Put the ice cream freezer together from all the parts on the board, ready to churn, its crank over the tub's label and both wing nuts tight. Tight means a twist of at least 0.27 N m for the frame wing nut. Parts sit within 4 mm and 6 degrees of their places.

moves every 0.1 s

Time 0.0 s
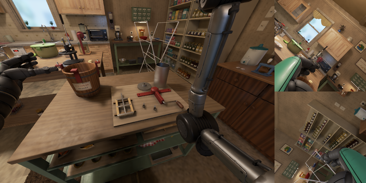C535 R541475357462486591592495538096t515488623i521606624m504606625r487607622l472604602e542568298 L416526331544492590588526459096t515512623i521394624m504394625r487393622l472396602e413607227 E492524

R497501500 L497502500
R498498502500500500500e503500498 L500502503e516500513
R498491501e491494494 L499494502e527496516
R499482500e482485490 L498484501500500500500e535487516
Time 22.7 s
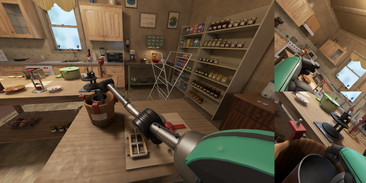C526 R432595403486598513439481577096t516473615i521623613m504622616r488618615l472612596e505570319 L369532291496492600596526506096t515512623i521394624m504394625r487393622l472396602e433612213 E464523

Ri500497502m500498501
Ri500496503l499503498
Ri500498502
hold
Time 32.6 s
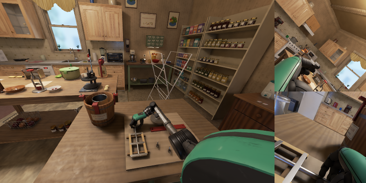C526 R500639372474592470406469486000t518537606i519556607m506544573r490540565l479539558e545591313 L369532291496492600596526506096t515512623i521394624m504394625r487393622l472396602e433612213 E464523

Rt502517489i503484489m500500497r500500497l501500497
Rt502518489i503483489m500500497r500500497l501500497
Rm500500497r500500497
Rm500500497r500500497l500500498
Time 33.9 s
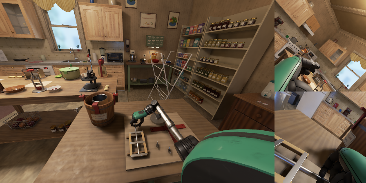C526 R500632372472595487407470480000t518537606i519555608m506545563r490541557l478541551e551596306 L369532291496491600596526506096t515512623i521394624m504394625r487393622l472396602e433612214 E464523

R499482499513500502500
R499481499514500502500
R499480499514500502500
R498479500515500502500
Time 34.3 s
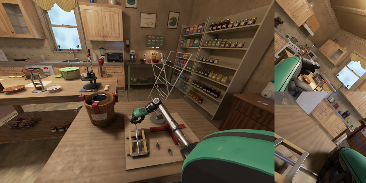C526 R500624372469595506408472474000t518537606i519555608m506545563r490543556l478542550e557598301 L369532291496491600596526506096t515512623i521394624m504394625r487393622l472396602e433612214 E464523

R499477501517500502500
R499475502518500503500
R499476500518500503500
R498477499518500503500
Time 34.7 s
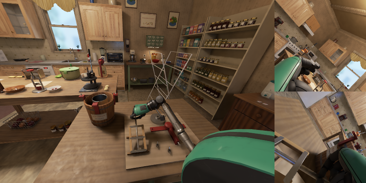C526 R500613373466589530409476468000t518537606i519555608m506545563r490543556l478542550e561600296 L369532291496492600596526506096t515512623i521394624m504394625r487393622l472396602e433612213 E464523

R498477499519500503500t502516490
R498478500519500503500
R498479501519500503500
R498479502519500503500
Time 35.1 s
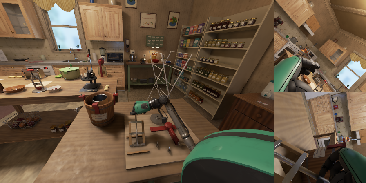C526 R500603373462575554409482462000t518537606i519555608m506545563r490543556l478542550e563603290 L369532291496491600596526506096t515512623i521394624m504394625r487393622l472396602e433612214 E464523

R498477504519500502500
R497475506519500502500
R496472508519500503500e499504492
R495469510519500503500
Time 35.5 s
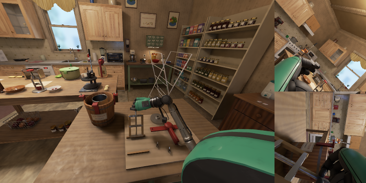C526 R499591376460556572410490458000t518537606i519555608m506545563r490543556l478542550e563604288 L369532291496491600596526506096t515512623i521394624m504394625r487393622l472396602e433612213 E464523

R493466511518500502500
R491462511515500501500
R487457510512500499500
R483452509509501498500i504482486
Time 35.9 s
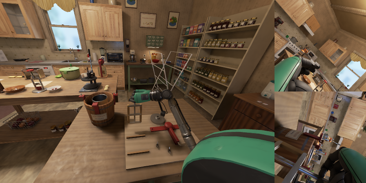C526 R497574381459538583410498456000t518537606i519555608m506545563r490543556l478542550e561602293 L369532291496492600596526506096t515512623i521394624m504394625r487393622l472396602e433612213 E464523

R479449507506502497500e500480530
R477447506504502496500e498475534
R477446506503501495500e497470535
R476447507503501495500
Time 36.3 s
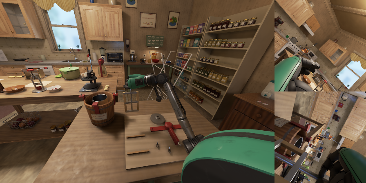C526 R489552384463534587409507459000t518537606i519555608m506545563r490543556l478542550e558591309 L369532291496492600596526506096t515512623i521394624m504394625r487393622l472396602e433612214 E464523

R474449507503501496500
R471455508502501497500
R466463509502501498500
R460472512502500498500
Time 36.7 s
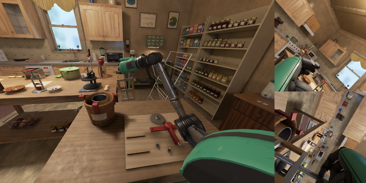C526 R479533387467532589409513461000t518537606i519555608m506545563r490543556l478542550e550575323 L369532291496492600596526506096t515512623i521394624m504394625r487393622l472396602e433612214 E464523

R453483514e476483511
R448492516500500499500e473488507
R443499517500500500500
R441503518
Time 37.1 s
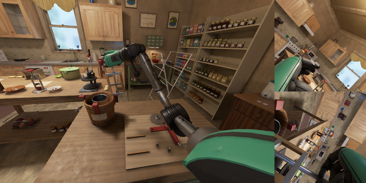C526 R460527393468532589409516462000t518537606i519555608m506545563r490543556l478542550e533567327 L369532291496492600596526506096t515512623i521394624m504394625r487393622l472396602e433612213 E464523

R440505519
R440505519t501516491
R440505519
R445508517
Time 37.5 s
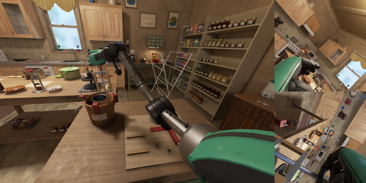C526 R437528401468531589409516462000t518537606i519555608m506545563r490543556l478542550e516558327 L369532291496492600596526506096t515512623i521394624m504394625r487393622l472396602e433612213 E464523

R456514513
R471520509
R485525505
R493523503
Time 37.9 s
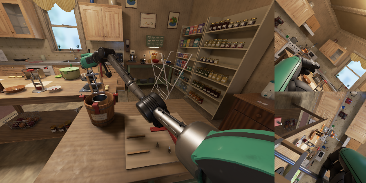C526 R425533405468531589409516462000t518537606i519555608m506545563r490543556l478542550e508555325 L369532291496492600596526506096t515512623i521394624m504394625r487393622l472396602e433612213 E464523

R496514502
hold
R496502501
hold
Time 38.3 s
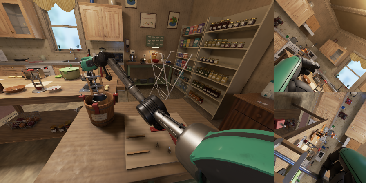C526 R425537405467531589409515462000t518537606i519555608m506545563r490543556l478542550e509557324 L369532291496492600596526506096t515512623i521394624m504394625r487393622l472396602e433612213 E464523

Ri504482485
R497502502
R496503503
hold
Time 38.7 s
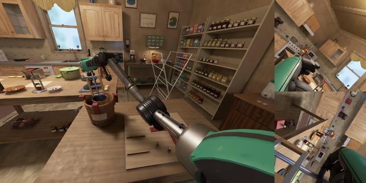C526 R425537405467531589409515462000t518537606i519555608m506545563r490543556l478542550e508558324 L369532291496492600596526506096t515512623i521394624m504394625r487393622l472396602e433612213 E464523

R496502503
R496501502
hold
hold
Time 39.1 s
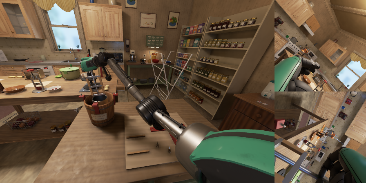C526 R424537405467531589409515462000t518537606i519555608m506545563r490543556l478542550e508557324 L369532291496492600596526506096t515512623i521394624m504394625r487393622l472396602e433612213 E464523

R497504502501499499500
R498509502503497498500
R498512503504496498500
R498513503504497499500
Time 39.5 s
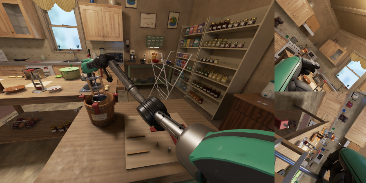C526 R424540405465528589411519459000t518537606i519555608m506545563r490543556l478542550e509559324 L369532291496492600596526506096t515512623i521394624m504394625r487393622l472396602e433612213 E464523

R498513503502498500500
R497514502501499500500
R493511501
R489508500t501515492i505482484
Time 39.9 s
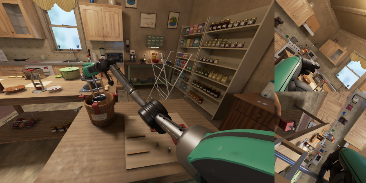C526 R424544405463526589411520458000t518537606i519555608m506545563r490543556l478542550e511562324 L369532291496492600596526506096t515512623i521394624m504394625r487393622l472396602e433612213 E464523

R486505500
R487505500
R491507501499500501500
R497508502499500502500
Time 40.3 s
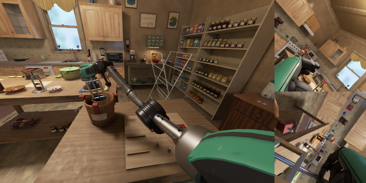C526 R420546405463526589411519458000t518537606i519555607m506545563r490543556l478542550e508562323 L369532291496492600596526506096t515512623i521394624m504394625r487393622l472396602e433612213 E464523

R503509503499500503500
R507507504499500505500
R509507504499500506500
R510505504499500506500
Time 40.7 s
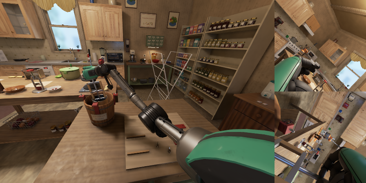C526 R424549405462524589410514458000t518537606i519555607m506545563r490543556l478542550e512567323 L369532291496492600596526506096t515512623i521394624m504394625r487393622l472396602e433612213 E464523

R507504503499500504500
hold
R498502502
hold
hold
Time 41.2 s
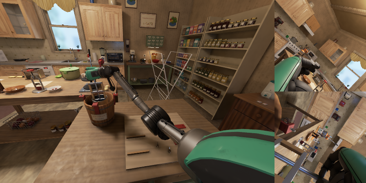C526 R426549406461523589410510457000t518537606i519555607m506545563r490543556l478542550e514569323 L369532291496492600596526506096t515512623i521394624m504394625r487393622l472396602e433612213 E464523

R501505502499500502500
R505511503498501505500
R508517504498501507500
R507521504499501506500
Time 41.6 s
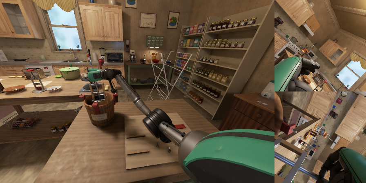C526 R428553406460523589409504458000t518537606i519555607m506545563r490543556l478542550e517573322 L369532291496492600596526506096t515512623i521394624m504394625r487393622l472396602e433612213 E464523

R504527503499501504500
R500535502
R497541501
R497544501
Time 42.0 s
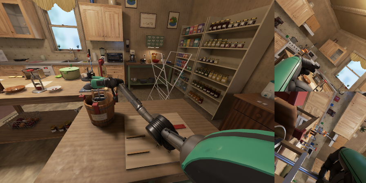C526 R430565407460522589409501459000t518537606i519555607m506545563r490543556l478542550e520580319 L369532291496492600596526506096t515512623i521394624m504394625r487393622l472396602e433612213 E464523

R497543501e518521491
R498542502e517519491
R498536502
R498528502
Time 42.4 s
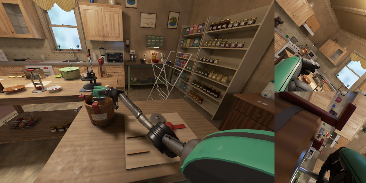C526 R430582407460522589409501459000t518537606i519555607m506545563r490543556l478542550e521586315 L369532291496492600596526506096t515512623i521394624m504394625r487393622l472396602e433612213 E464523

R498518501
hold
hold
R497501501
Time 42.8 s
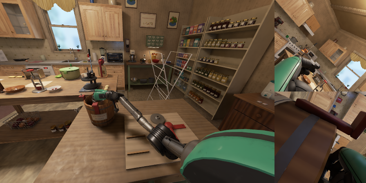C526 R430586407460522589409501459000t518537606i519555607m506545563r490543556l478542550e521587314 L369532291496492600596526506096t515512623i521394624m504394625r487393622l472396602e433612213 E464523

hold
R498503500
R498505500
R498506501500500500500
R497506501
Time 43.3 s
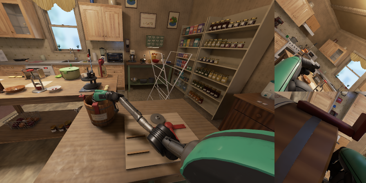C526 R430587406460521589409501458000t518537606i519555607m506545563r490543556l478542550e521587314 L369532291496492600596526506096t515512623i521394624m504394625r487393622l472396602e433612213 E464523

R497506501
R498506500
R498505501t501515493i505481483
R498504501
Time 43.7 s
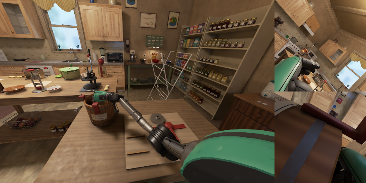C526 R430588406460521589409501458000t518537606i519555607m506545563r490543556l478542550e521588314 L369532291496492600596526506096t515512623i521394624m504394625r487393622l472396602e433612213 E464523

R498504501
R498505501
R498505501
R498506501
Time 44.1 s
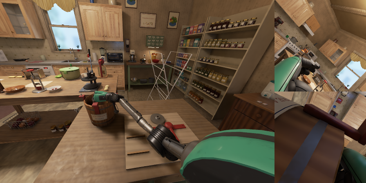C526 R430589406459521589409501458000t518537606i519555607m506545563r490543556l478542550e521588314 L369532291496492600596526506096t515512623i521394624m504394625r487393622l472396602e433612213 E464523

R498500500500500500500 L496502499500500500500
R498500501
hold
hold
